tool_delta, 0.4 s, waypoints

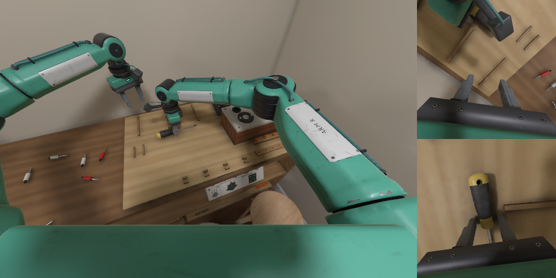R -168 505 473, -5 100 -3, -42 1 91, 44. L -321 371 517, 0 100 0, -62 0 -78, 52. Base. Head 0 50. Camera 538, 0 77 63, 100 0 0

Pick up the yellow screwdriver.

R501500507500499501500 L499501500499500500500 B501500500
